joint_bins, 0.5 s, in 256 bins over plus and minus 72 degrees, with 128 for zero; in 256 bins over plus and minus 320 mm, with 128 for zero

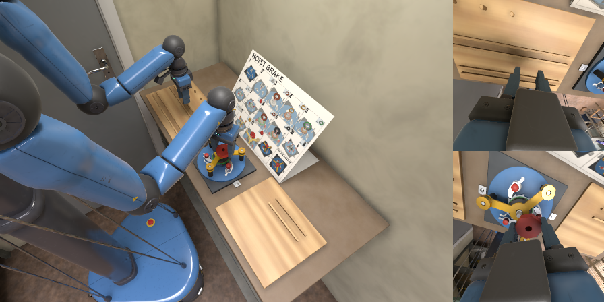R joints -20 8 102 0 -110 -12, 453 -78 113, 0 0 -100, 54 -84 0, 49. L joints 4 4 106 1 -110 -4, 453 243 106, 0 -1 -100, 0 -100 1, 34. Torso joints 803. Base. Camera 210 -524 790, 30 52 -80, 86 -51 -1

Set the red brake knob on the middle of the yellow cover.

123 130 124 128 130 133 104 128 128 128 128 128 128 93 128 128 128 128
